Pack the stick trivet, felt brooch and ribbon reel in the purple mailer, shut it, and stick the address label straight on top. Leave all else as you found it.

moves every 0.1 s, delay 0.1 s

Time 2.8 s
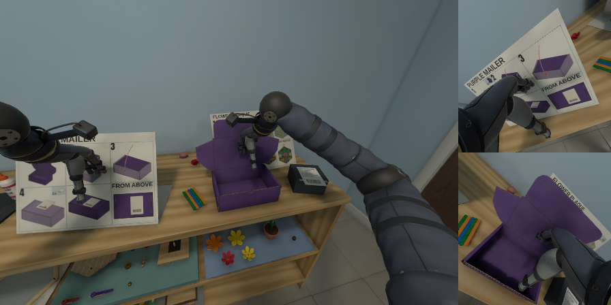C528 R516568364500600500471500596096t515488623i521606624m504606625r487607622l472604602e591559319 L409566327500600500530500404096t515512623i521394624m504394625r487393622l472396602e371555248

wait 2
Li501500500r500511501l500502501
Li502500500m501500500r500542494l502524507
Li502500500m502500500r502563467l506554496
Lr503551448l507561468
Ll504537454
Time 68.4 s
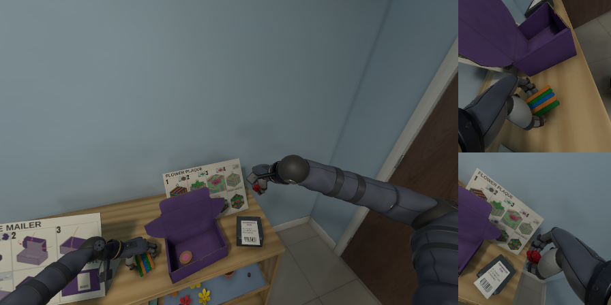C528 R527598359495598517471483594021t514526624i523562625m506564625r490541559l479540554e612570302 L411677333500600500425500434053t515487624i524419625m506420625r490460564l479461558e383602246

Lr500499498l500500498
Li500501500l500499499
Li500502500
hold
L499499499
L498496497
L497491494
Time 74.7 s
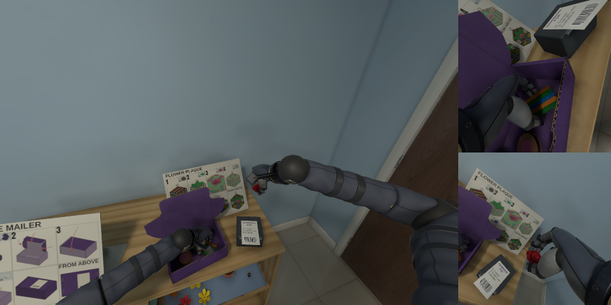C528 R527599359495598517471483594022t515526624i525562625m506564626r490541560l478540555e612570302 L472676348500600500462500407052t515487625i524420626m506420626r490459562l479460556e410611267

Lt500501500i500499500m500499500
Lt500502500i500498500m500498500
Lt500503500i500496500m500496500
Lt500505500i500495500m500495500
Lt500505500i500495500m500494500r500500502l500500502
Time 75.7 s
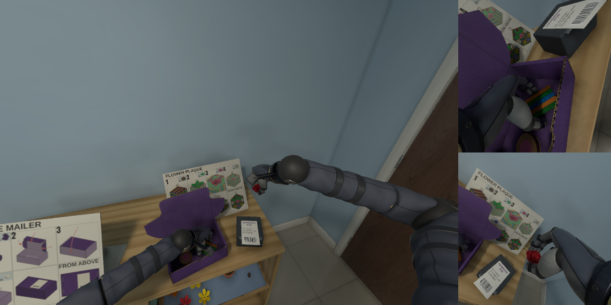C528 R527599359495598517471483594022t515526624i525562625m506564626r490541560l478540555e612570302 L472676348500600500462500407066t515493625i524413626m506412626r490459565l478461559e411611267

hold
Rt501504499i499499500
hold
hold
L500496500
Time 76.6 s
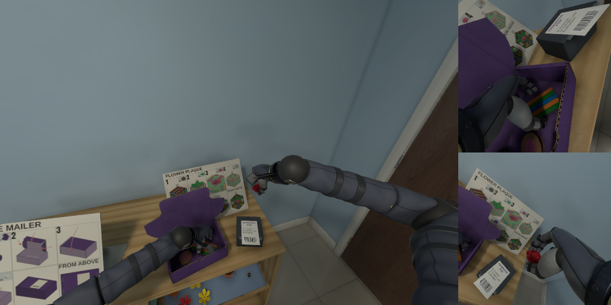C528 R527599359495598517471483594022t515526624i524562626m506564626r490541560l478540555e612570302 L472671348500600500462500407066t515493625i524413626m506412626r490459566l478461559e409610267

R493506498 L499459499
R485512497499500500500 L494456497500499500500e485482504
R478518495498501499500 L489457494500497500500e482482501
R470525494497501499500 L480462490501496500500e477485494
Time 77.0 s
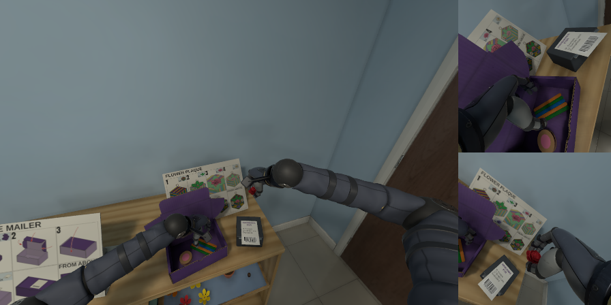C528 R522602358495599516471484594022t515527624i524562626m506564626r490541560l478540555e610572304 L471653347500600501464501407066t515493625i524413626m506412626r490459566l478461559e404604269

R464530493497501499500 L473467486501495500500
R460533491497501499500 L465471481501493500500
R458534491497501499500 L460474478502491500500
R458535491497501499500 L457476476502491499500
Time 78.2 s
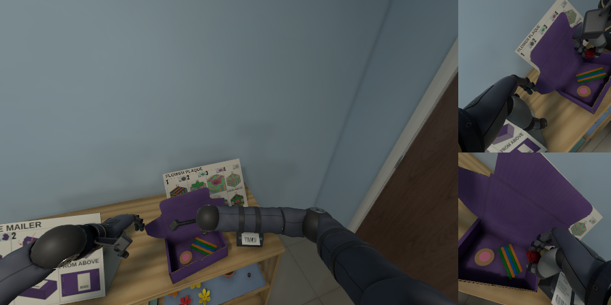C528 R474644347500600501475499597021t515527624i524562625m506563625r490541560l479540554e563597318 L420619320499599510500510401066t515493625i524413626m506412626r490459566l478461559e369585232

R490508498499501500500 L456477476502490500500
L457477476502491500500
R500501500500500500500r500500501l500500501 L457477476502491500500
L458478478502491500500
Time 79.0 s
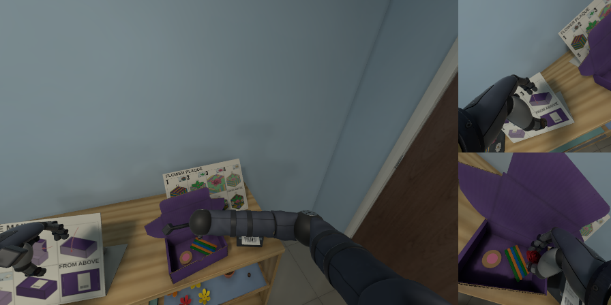C528 R470647346500600500476500597021t515527624i524561625m506563625r490541561l478540555e558600318 L385601301496599516526517405066t515493625i524413626m506412626r490459566l478461559e365561196

L489495495
L495498498
hold
hold
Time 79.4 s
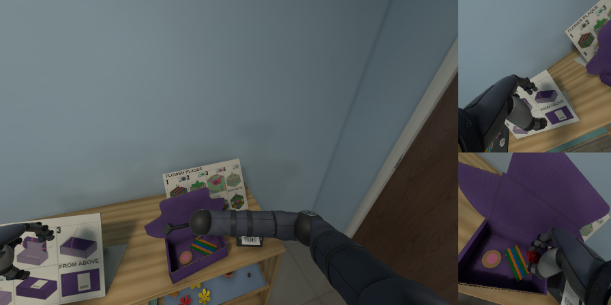C528 R470647346500600500476500597021t515527624i524561625m506563625r490541561l478540555e558600318 L381599299495598517528518406066t515493625i524413626m506412626r490459566l478461559e366557191

hold
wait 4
R501506500
R501514500500499500500
R501526500
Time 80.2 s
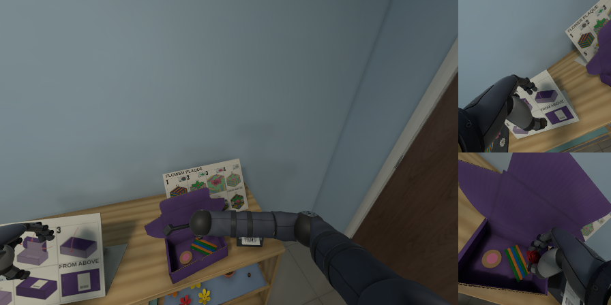C528 R470649346500600500476500597021t515527624i524561625m506563625r490541561l478540555e558600318 L381599299495598517528518406066t515493625i524413626m506412626r490459566l478461559e366557191

R500535501e499511494
R500539500e498512493
R500537500e497513492
R500531500t501506499e497511492
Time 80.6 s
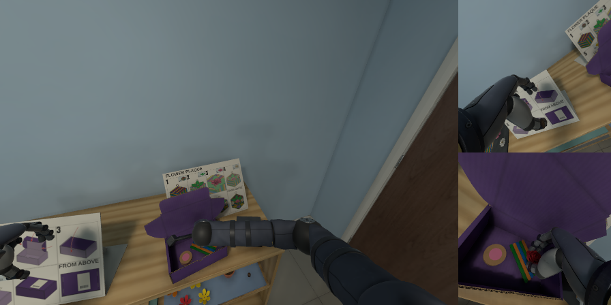C528 R470664346500600500475500597021t515527624i524561625m506563625r490541561l478540555e557605315 L381599299495598517528518406066t515493625i524413626m506412626r490459566l478461559e366557191

R501524500t501505499
R501515500
R500508500t500504499m500498499
Rt500501500i500499500m500499500
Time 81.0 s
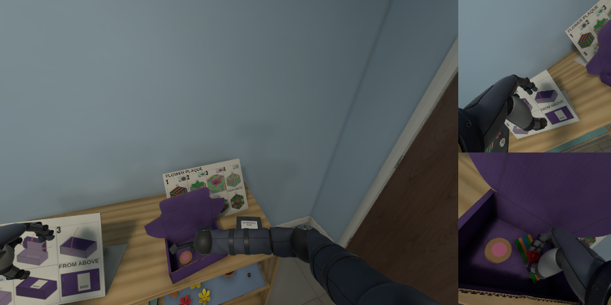C528 R470673347500600500475500597021t515527624i524561625m506563625r490541561l478540555e556609312 L381599299495598517528518406066t515493625i524413626m506412626r490459566l478461559e366557191

Rt500499500i500501500m500501500
Rt500498500i500502500m500502500
Rt500497500i500504500m500504500
Rt500496500i500505500m500505500
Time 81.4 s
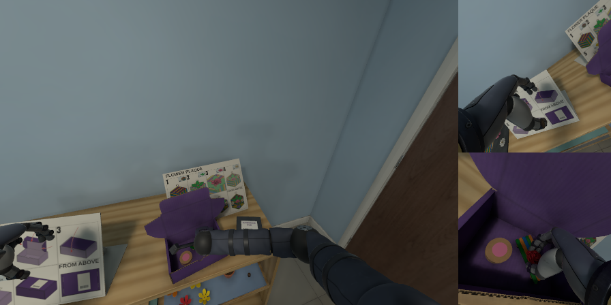C528 R470673347500600500475500597024t515525624i524563625m506565625r490541561l478540555e556609312 L381599299495598517528518406066t515493625i524413626m506412626r490459566l478461559e366557191

Rt500489500i500514500m500513500r500500502l500500502
Rt500492500i500513500r500499503
hold
Rr500499503l500500502
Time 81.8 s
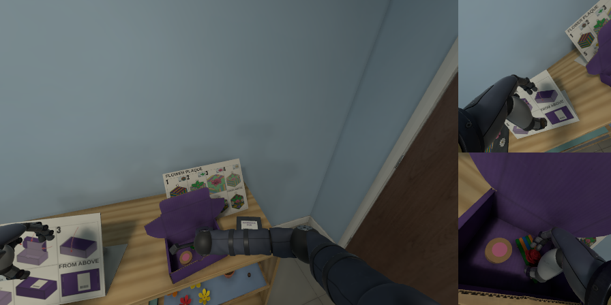C528 R470673346500600500475500597046t515516624i524576625m506577625r490540563l478540557e556609312 L381599299495598517528518406066t515493625i524413626m506412626r490459566l478461559e366557191

hold
Rr500500502
Rl501499502
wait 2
R500496500 L503500503500499499500t500492500i500508500m500508500
R500490500 L506501508500499497500t500489500i500511500m500512500
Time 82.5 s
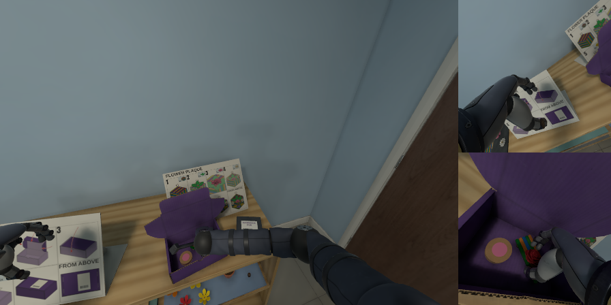C528 R470673347500600500475500597048t515515624i524578625m506578625r490540566l479539560e556609312 L381599299495598517528518406066t515493625i524413626m506412626r490459566l478461559e366557191

R500481500 L511501516499499493500t500489500i500511500m500512500
R500472500 L516502523499498490500t500490500i500512500m500513500
R500462501e505484511 L522503532500497487500t500491500i500506500m500506500e495522538
R500454501499500501500t500504500i500496500m500496500e505481512 L527503538500497484500t500497500i500506500m500505500
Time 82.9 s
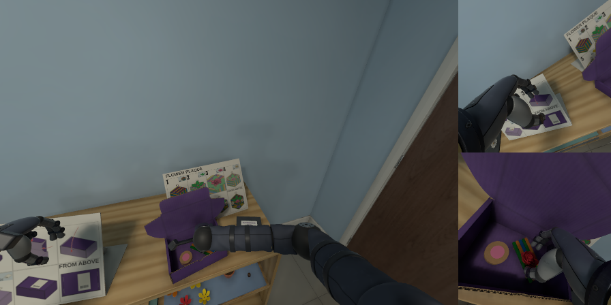C528 R470665346500600500475500597048t515515624i524578625m506579625r490540566l479539560e557607314 L386599305504599516532514406040t515482625i524426626m506426626r490459566l478461559e364563199

R501449501498499503500t500505500i500490500m500490500e507480511 L530503542499497483500t500496500
R501448500496499505500t500505500i500495500m500495500e509480510 L531504543499497482500t500497499i500504499m500504499r500500499
R502447501495499507500t500504500i499495500m500495500e512481509 L531505543500497481500t500498500i500501500m500501500r499500500
R502446501493498509500t500504500i499497500m500497500e513482508 L530507542500497481500t500499500i500499500
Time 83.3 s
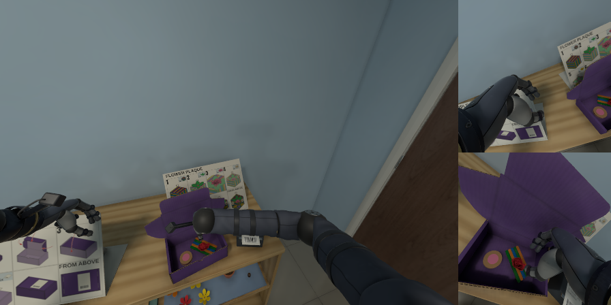C528 R470644347495600498474501597037t515519624i524571625m506571625r490540566l479539560e560598318 L399601323528595516538504408029t515476625i524432625m506432626r490459566l478461559e364573219

R502446501492498511500t500504500i500497500e515482507 L526512537500497482500m500499500r500500501
R502446501491498512500t500501500i500499500m500499500 L521519530500496482500
R505450503491498513500t500505499i500498500m500497499r500500499l500500498 L515528522500496482500
R510457506492498513500t500502500i500500501m501500500r499500500l500499500 L509534514500497483500
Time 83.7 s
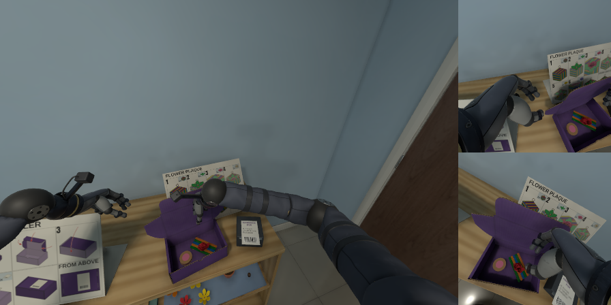C528 R470621346480597486471508595030t515523624i524568625m506569625r490540566l479539560e566590321 L411606339553583517542491410028t515475625i524431625m506432625r490460566l478461559e369582234

R518468511492498513500t500504500i500498500m500498500l500500499 L504535507500497485500
R526481516491498512500t500500501i500501500m500501501r500500501l500500501 L500532502500497488500
R535496522491498512500m500501500 L499523500500498493500
R543507526491498513500 L500514499500499496500
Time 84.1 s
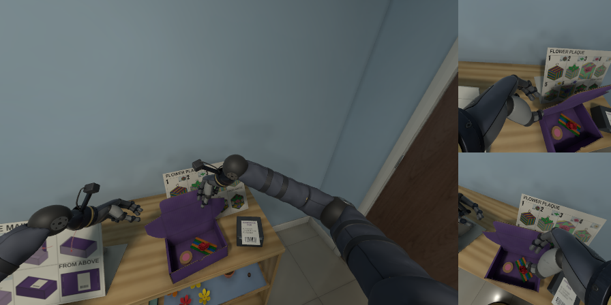C528 R477606351463589474466514593026t516527624i524567625m506567625r490540566l479539559e577588320 L415620344570569519543481412028t515475625i524431625m506432625r490460566l478461559e372590235

R547513528492498513500t500499500 L501506499
R546515529492498513500
R538516530493498511500 L499500500
R527518531494499510500
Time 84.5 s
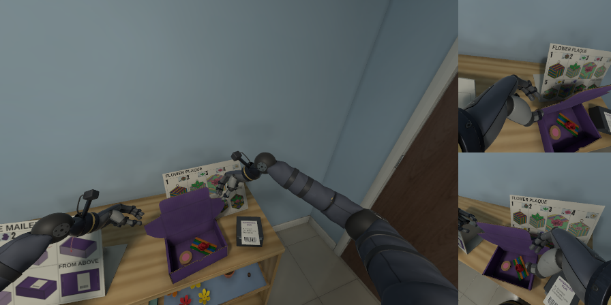C528 R495610362448576462460518590028t515525625i524568626m506568625r490540566l479539560e592591311 L415623343572567519543480412028t515475625i524431625m506432625r490460566l478461559e372592233

R511520531495499507500
R498522531497499504500e477505510
R488519528499500502500
R484516523
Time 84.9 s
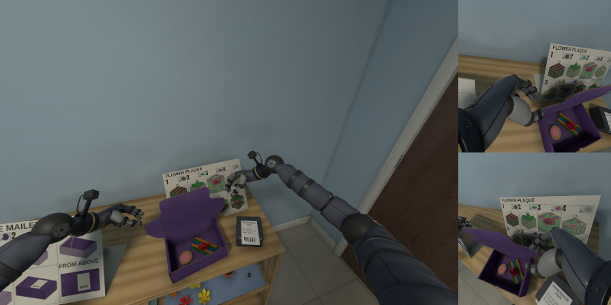C528 R501618375441567455456520588029t515525625i524568626m506568625r490540566l479539560e588595312 L414623343572567519543480412028t515475625i524431625m506432625r490460566l478461559e372592233

R486511515500500500500
R491507509
R496503504
hold
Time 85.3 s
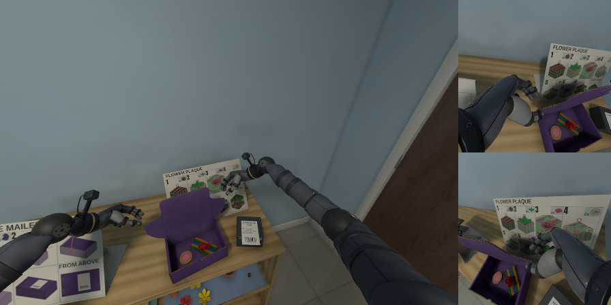C528 R496624383440566454456521587029t515525625i524569626m506568625r490540566l479539560e578596316 L414624343572567519543480412028t515475625i524431625m506432625r490460566l478461559e372592233

hold
hold
R497503498 L503503501
R494506495 L507506501
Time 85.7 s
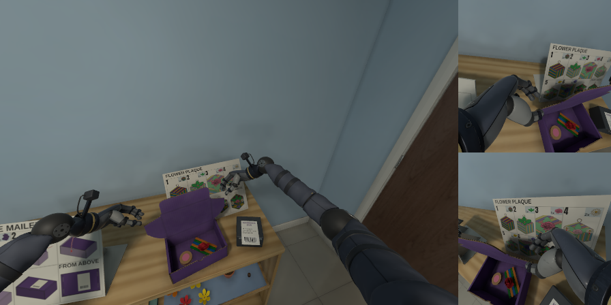C528 R496624383440566455456520588029t515525625i524569626m506568625r490540566l479539560e577596316 L414624343572567519543480412028t515475625i524431625m506432625r490460566l478461559e372592234

R491510492 L512510502
R490513491 L515512503501499500500
R488514490500501500500 L516514503
R488513489 L515513503500499500500
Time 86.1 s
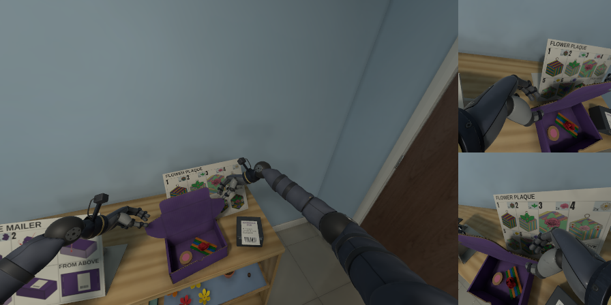C528 R492629380440566455456520588029t515525625i524569626m506568625r490540566l479539560e577598315 L420628345572567520543480412028t515475625i524431625m506432625r490460566l478461559e374594235

R490511491 L513510502
R493508494 L509508501500499500500
R496503497 L505505501
hold
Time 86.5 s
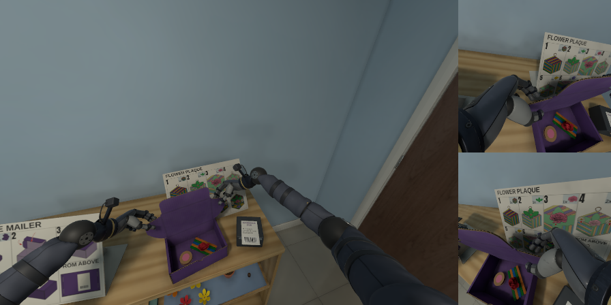C528 R488633376440566455457520588029t515525625i524569626m506568625r490540566l479539560e576601313 L425633345572567521544480413028t515475625i524431625m506432625r490460566l478461559e376598236

hold
R501500500t500506500i500495500m500496500 Lt500495500i500505500m500504500
Rt500507500m500495500 Lt500494500m500505500
Ri500494500m500495500 Lt500494500i500506500m500505500
Rt500506500i500494500m500495500 Lt500495500i500506500m500505500
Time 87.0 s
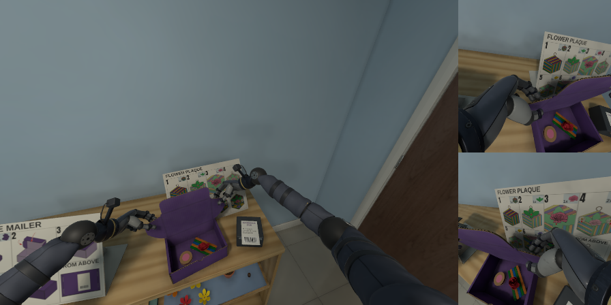C528 R488633376440566455457520588021t515529625i524565626m506565625r490540566l479539560e576601313 L425633346572567521544480413022t515471625i524435626m506435625r490460566l478461559e376598237

Rt500506500i500494500m500495500 Lt500495500i500506500m500505500
Rt500505500i500494500m500495500 Lt500495500i500506500m500505500
R500500500t500506500i500494500m500495500 Lt500495500i500506500m500505500
Rt500506500i500494500m500495500 Lt500495500i500506500m500505500
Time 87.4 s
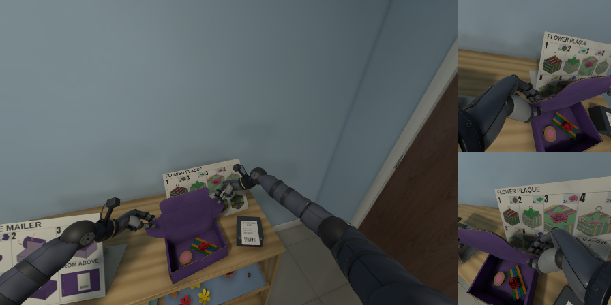C528 R488633376440566455457520588008t515536625i524558626m506559625r490540566l479539560e577601313 L425633346571567521544480413009t515465625i524442626m506441625r490460566l478461559e376598237

Rt499506500i500494500m500495500 Lt499495500i500506500m500505500
Rt500503499i500498499m500499499 Lt499495500m500501500
Rt501510496i499496498m499497498r500501499l500500499 Lt500495498i499503498m500502498r500500499
Rt502516493i498493496m499494496r500500497l501500497 Lt501488495i498505497m499505497r500500497l501500498
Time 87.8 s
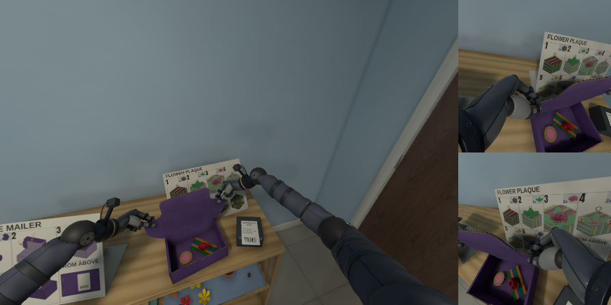C528 R488633376440566455457520588001t515539626i524553627m507556626r490540566l479539560e576601313 L424633346571567521544480413001t515462625i525447626m506444626r490460566l478461559e376598237

Rt502520491i498494496m499492496 Lt502483492i497508496m499509495
Rt502519493i498493496m500493497r500500497l501501497 Lt502483493r500500497l501499497
Rt502519493i498491496m500492497r500500497l501500497 L500499499r500500497
R501500499500503500500r500500497l500500498 L500499498500498500500r500500497l501500498
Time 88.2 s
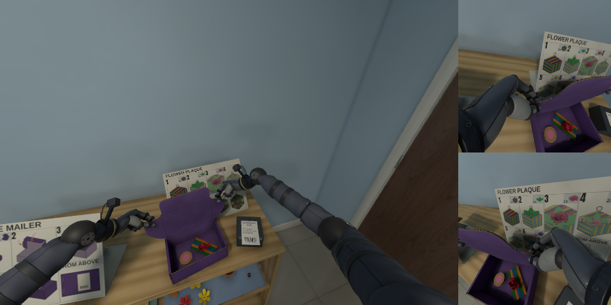C528 R488633376440566455457520588000t515541624i524553625m506555625r490540563l479539557e576601313 L425633346572567521544480413000t515460624i523448625m506445625r490460563l479461557e376598237

R502500497500506500500r500500497l500500498 L501500497500495500500t503484494m500508497r500500497l500500498
R503500495500510500500 L503500495500490500500r500500497l500500498
R503500493500515500500t502518493i497490496m499491496r500501497l500501498 L504500494499486500500
R502500490500517500500e521500490 L506500493499484500500m499508496r500499497l500499498
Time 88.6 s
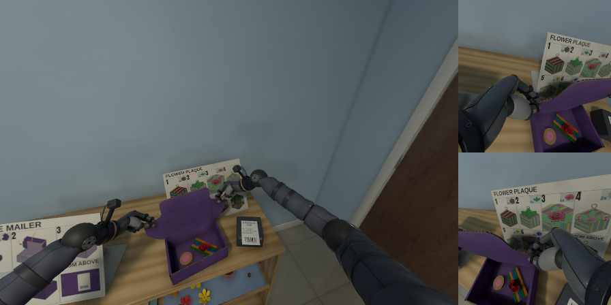C528 R488633376436567461465520591000t515541624i524553625m507556625r490540560l479540554e580602311 L425633345570567527551480416000t515460624i523448625m507445625r490460560l479460554e377599235

R501500489499518500500 L508500494500483500500
R500500489499518501500t503518493r499501498l500501498 L509500494500482499500
R498500489500518501500 L510500495500481499500m499509496r499499499l500499498e512517502
R495501488500518500500 L512500496500482500500
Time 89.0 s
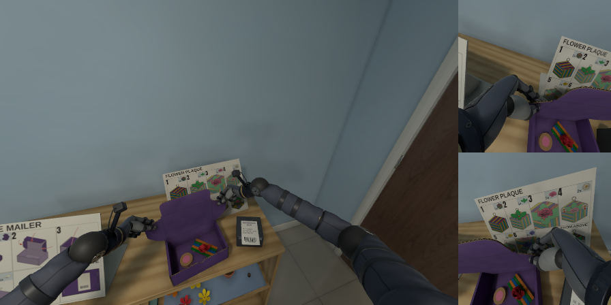C528 R489633373429567479490520597000t514541624i524552625m507557625r490541557l479541552e588603307 L427633343561567543571480432000t514460624i523449625m507444625r490459557l479459552e379605233

R493501488499518501500t505518493i498492497m499489495r500502499 L513500496500482500500t505485494m499511495r499499499
R491501487499518501500 L515501498500482499500
R490501487499518501500t507516494m498487494 L516501499500482499500
R488501488499518501500 L517501500500483499500t508488496m499514494r500499499
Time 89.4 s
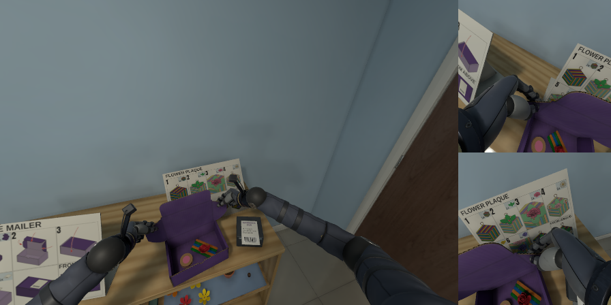C528 R489633370426567500518519596000t513543624i524553626m507558626r490543556l478541551e588609302 L429633341545567559587480455000t512457623i523448625m507442626r490458556l478458551e386612235

R487501488499517501500i497489496e478517496 L518501502500483499500
R487502489499517501500e476516497 L518501503500483499500i498511496
R487502490499517500500m500490495e472516497 L517501503500482500500t506486495m498510495
R487502491499517500500e470515497 L516502503500483500500
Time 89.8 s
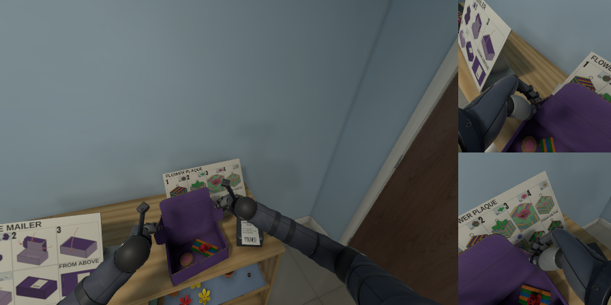C528 R487632367428566521544520588000t515542624i525556627m505555625r490543556l478541551e581615300 L433632341528567569596480480000t515459624i524445626m507446625r490457556l478458551e397619242

R488503490500516501500e473513496 L516502502500485500500
R492505485501511501500 L516505496501490500500i497512495m500507496
R497509480502505502500i496486494m500492496 L517509490503495501500
R501515476503500502500 L518515484504500501500
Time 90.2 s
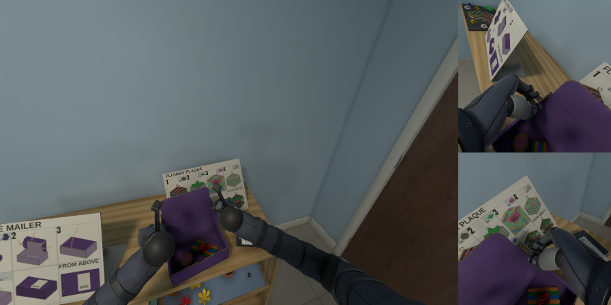C528 R485633364435565539563519575000t517541625i526556627m506556625r490543556l478541551e572621297 L436633340510565575598481504000t517460624i525444627m505446625r490457556l478458551e408624248

R503520474504497502500 L518519481504503502500e508516477
R503524475504496502500 L516524481504504502500e510518471
R503528478503496503500 L515527483504505502500t501485494i495514495e512518468
R502531481503496503500 L514530486504505502500e509513470
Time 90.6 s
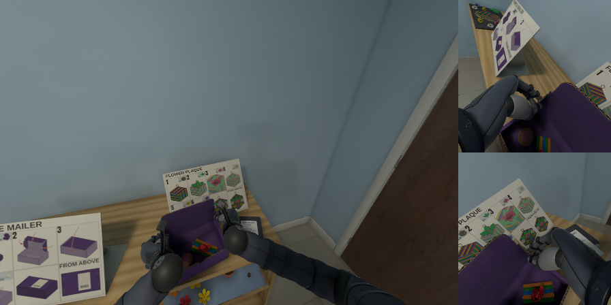C528 R488637356433559545564514576000t517542625i526557627m507557625r490543556l478541551e578625290 L440638333506559581599485504001t518460624i526443627m506445625r490457556l478458551e411630240

R500533484503496502500 L512532489504504502500e504508476
R499532486504496502500t502517494i494484494 L510531491504504502500e500504481
R499530488504496502500 L510529492503505502500e499503485
R499524491502496501500 L508523495502504501500t500485494m500507497
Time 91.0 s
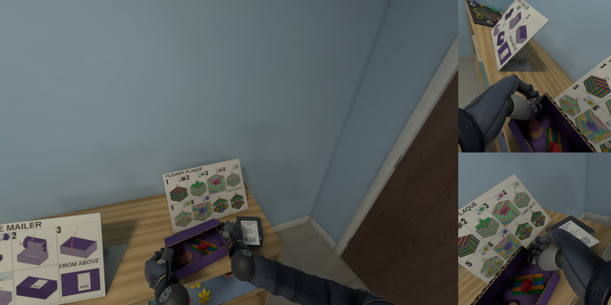C528 R491648349430552548561511578001t517541625i526558627m507556625r490543556l478541551e585628280 L444648326506553585599489500002t518460624i525442627m506445625r490457556l478458551e413634229

R498517494500497500500 L507516498501504501500
R498512497500497500500 L506512500500503500500
R497509498t502514495i498488496m499494497 L505509501t500488496i498512496m499505498
R498503500t501505499i500496499m500498500 L503504501t500496499i499504499m500501500
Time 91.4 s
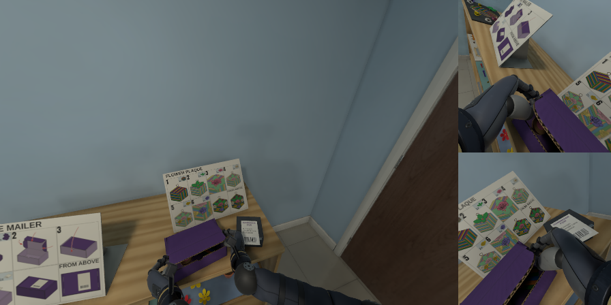C528 R492655346428550548559508580002t516540625i523558627m507555625r490543556l478541551e587629275 L445655324506550587600491498002t517461624i525442627m507446625r490457556l478458551e413634225

R499499501498499500500t500499500i500501500m500501500 L501499501t500501500i500499500m500499500
R500496503498499499500t500498500i500502500m500503500 L499496502t500502500i499498500m500497500
R501496504498499499500t499497500i499503500m500504500 L498496502498502499500t500503500i499497500m500496500
R501497503t500496499i499503499m500505500 L499497501t500504500i499496500m500495500
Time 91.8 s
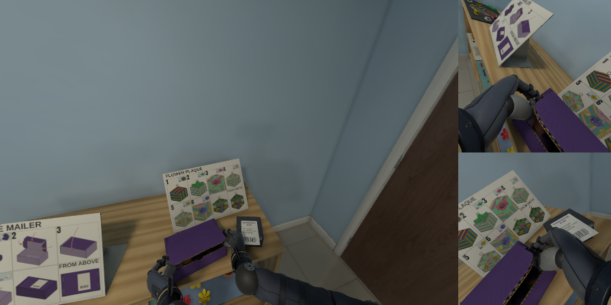C528 R492654346427550547559509580005t517538625i523561627m507557625r490543556l478541551e587628276 L445654323507550586600491497005t518463625i525440627m506445625r490457556l478458551e413634224

Rt499490500i499508499m500511500r500498504l500500503 Lt499508500i500491498m500490500r500501502l500501501
Rt499491499i500505498m500508500r500499504l500499503 Lt498507500i499492498m500490500r500502506l501502505
Ri501502499m500503500r500498507l501498506 Li500497498m500495500r500501505l500502504
Rt499498499l500499504 Li500502500r500501503l501501506
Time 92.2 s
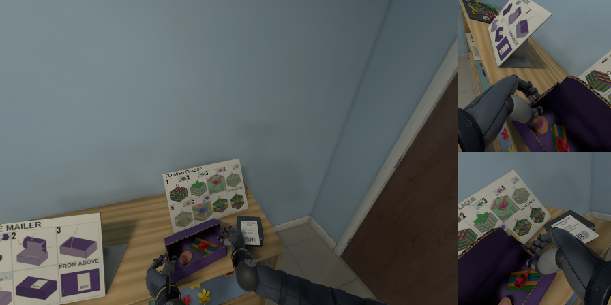C528 R493654347427551546558510581022t516530625i522567626m507567625r490542559l478541553e587628276 L445653323508551586599490496021t517470625i524432626m506435625r490458558l478459552e412634224

R500500499r500500504l500500503 Lm500502500r500502504
R502499496i500499500r500500502l500500502 L501499496l501501504
R506496493t500497500i500502500m500503500r500500502e508496500 L502496490t499505500i500497500m500496501l500500502
R513491488501500499500 L502491481499501500500t499507500i500494500m500493501r500500502
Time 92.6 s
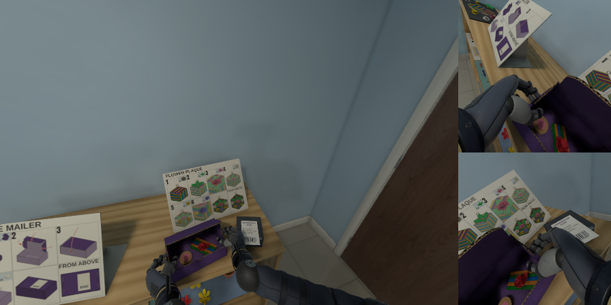C528 R493654346427551546558510581022t515528624i523566625m507566625r490541564l478540558e588628276 L445653323508551586599490496022t516472625i524434626m506435625r490461564l479461558e412634224

R520486485502499497500r500500502l501500501 L498486474499503501500m500494500e485495485
R528483489506498494500 L488483471497506502500r500499501e472487481
R531481495509498492500 L479482473496509502500r500499501e462479478
R524481501511497490500 L477486484495512502500e459474483
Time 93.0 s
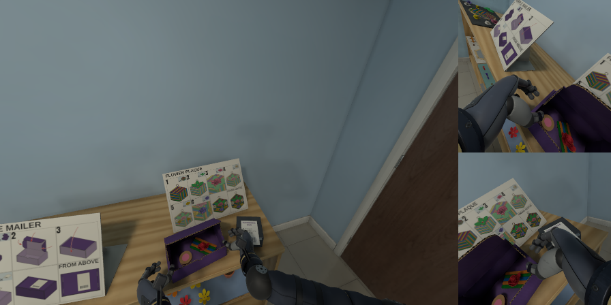C528 R501648341429552547558504582028t515525624i523568625m507569625r490541566l479539559e597623274 L443648313512553584599491492035t515478625i524428626m506428625r490461565l478461559e405631218

R515482504513497489500 L480491496494515502500e461471491
R506483505514497488500 L483494505493516503500e465470497
R500484505513497488500 L485496509492517503500
R497484505513497488500 L486497510492517503500
